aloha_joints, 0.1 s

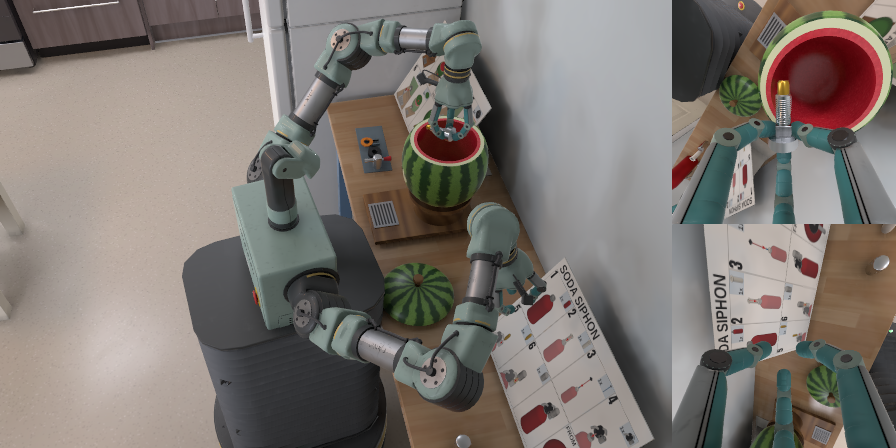R joints 142 58 -102 111 -120 132 34, 421 -339 1110, 32 -11 -94, -80 50 -33, 33, tips 0 -25 146, 21 12 146, -21 12 146. L joints 136 24 -109 73 -87 126 68, 473 127 1143, -7 -13 -99, 43 89 -15, 18, tips 0 15 145, 14 -9 145, -16 -9 146. Torso joints 227. Base. Camera -138 -994 2286, 18 62 -76, 95 -30 -3
[2.373, 0.416, -1.897, 1.275, -1.517, 2.198, 1.195, 0.12, 0.000, 0.015, 0.145, 0.014, -0.009, 0.145, -0.016, -0.009, 0.146, 2.477, 1.010, -1.778, 1.929, -2.101, 2.296, 0.588, 0.23, 0.000, -0.025, 0.146, 0.021, 0.012, 0.146, -0.021, 0.012, 0.146, 0.227, 0.000, 0.000, 0.000]

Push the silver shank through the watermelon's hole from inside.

[2.395, 0.391, -2.004, 1.221, -1.579, 2.271, 1.574, 0.02, -0.002, -0.002, 0.137, -0.007, -0.001, 0.133, 0.011, 0.008, 0.126, 2.477, 1.010, -1.778, 1.929, -2.100, 2.297, 0.588, 0.23, 0.000, -0.024, 0.146, 0.021, 0.012, 0.146, -0.022, 0.012, 0.146, 0.227, 0.000, 0.000, 0.000]
